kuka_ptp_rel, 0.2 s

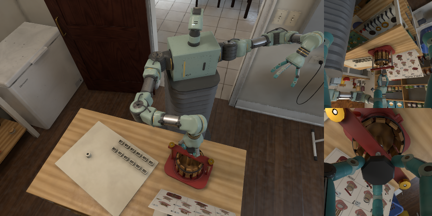R joints 92 27 -78 87 -135 129 121, 544 -136 273, 0 0 -100, 30 95 0, 50, tips 0 -32 146, 29 16 146, -29 16 146. L joints 110 107 -78 109 -98 128 22, 256 467 362, 22 -54 -82, 65 71 -29, 142, tips 0 82 147, 71 -41 147, -71 -41 147. Torso joints 495. Base. Camera 978 -331 1279, -58 8 -81, 19 98 -4

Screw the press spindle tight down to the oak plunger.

R: PTP_REL {A1 -1.73, A2 -0.46, A3 2.92, A4 -0.02, A5 -4.34, A6 3.79, A7 18.64}
R: GRIP(37.0)
R: SET_thumb({thumb_x 0.0, thumb_y -10.3, thumb_z 3.0})
R: SET_index({index_x 13.0, index_y 4.0, index_z 4.0})
R: SET_middle({middle_x -13.2, middle_y 8.8, middle_z 4.0})
L: PTP_REL {A1 0.03, A2 -0.05, A3 0.05, A4 0.01, A5 -0.02, A6 0.06, A7 0.06}
